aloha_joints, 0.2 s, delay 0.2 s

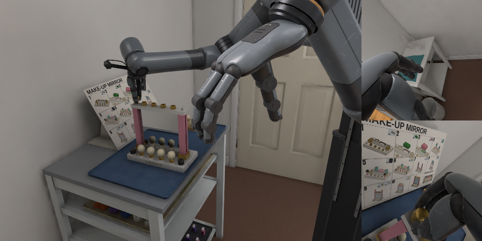R joints 18 38 -14 83 6 -106 109, 531 -488 1034, 1 0 -100, -21 -98 0, 18, tips 16 30 123, 25 65 125, 6 62 124, -14 43 56. L joints 5 1 -12 140 -7 -108 10, 454 204 1198, 0 0 -100, -100 0 0, 96, tips 17 13 122, 29 -106 123, 6 -107 125, -18 -107 121. Torso joints 868. Camera 627 522 1346, -24 -89 -38, -96 28 -4
[0.092, 0.010, -0.211, 2.441, -0.126, -1.891, 0.167, 1.00, 0.017, 0.013, 0.122, 0.029, -0.106, 0.123, 0.006, -0.107, 0.125, -0.018, -0.107, 0.121, 0.310, 0.659, -0.251, 1.455, 0.103, -1.858, 1.900, 0.19, 0.016, 0.030, 0.123, 0.025, 0.065, 0.125, 0.006, 0.062, 0.124, -0.014, 0.043, 0.056, 0.868]

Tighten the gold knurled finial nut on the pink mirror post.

[0.093, 0.010, -0.207, 2.438, -0.123, -1.891, 0.166, 1.00, 0.017, 0.013, 0.122, 0.029, -0.106, 0.123, 0.006, -0.107, 0.125, -0.018, -0.107, 0.121, 0.325, 0.651, -0.253, 1.436, 0.099, -1.875, 1.912, 0.26, 0.016, 0.026, 0.123, 0.025, 0.070, 0.125, 0.006, 0.066, 0.124, -0.013, 0.042, 0.057, 0.868]
